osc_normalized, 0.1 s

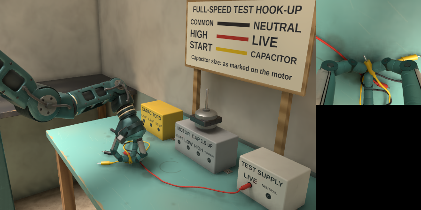R -8 474 856, 0 0 -100, -96 -26 0, 12, tips 0 -13 136, 14 8 137, -11 7 136. Base. Camera 761 88 1341, -80 51 -32, 54 84 0

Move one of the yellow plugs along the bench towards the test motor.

[-0.009, 0.002, 0.021, -0.001, 0.000, 0.028, 1.00, 0.000, 0.000, 0.000, 0.000, 0.000, 0.000, 0.000, 0.000, 0.000, 0.000, 0.000, 0.000]
